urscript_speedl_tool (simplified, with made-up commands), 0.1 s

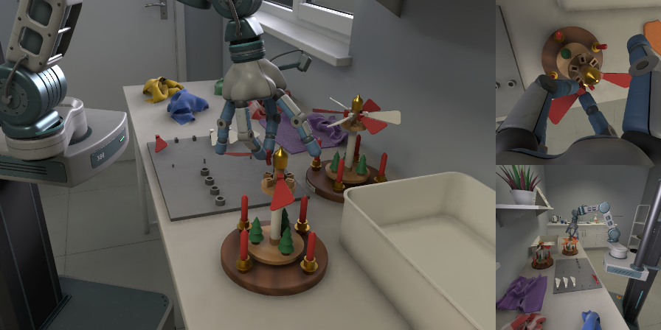R 38 324 706, 20 97 -13, -51 -1 -86, 7, tips 0 -12 157, 97 0 156, 0 14 157, -97 0 156. Base. Camera 563, 1 45 89, 100 -3 0

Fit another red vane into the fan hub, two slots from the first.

speedl(in_tool([0.000, 0.000, 0.000, 0.00, 0.00, 0.00]), a=5)
rq_move(255)
set_thumb([0.000, 0.000, 0.000])
set_index([0.000, 0.000, 0.000])
set_middle([0.000, 0.000, 0.000])
set_ring([0.000, 0.000, 0.000])
set_base([0.000, 0.000, 0.00])
